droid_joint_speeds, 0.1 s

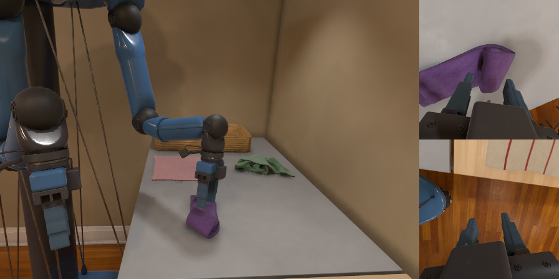R joints 23 -3 129 0 -113 -73, 403 -352 983, 22 -9 -97, 74 -63 23, 40. L joints -15 13 92 9 -102 15, 498 64 884, 1 -17 -99, -5 -99 16, 52. Torso joints 742. Base. Camera 808 -650 1306, -38 88 -28, 91 42 6

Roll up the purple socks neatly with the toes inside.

[0.00, 0.00, -0.01, 0.00, 0.00, 0.00, 0.57, -0.71, 0.29, -0.47, -1.02, -0.15, 0.00, 0.45, 0.000, 0.000, 0.000, 0.00]
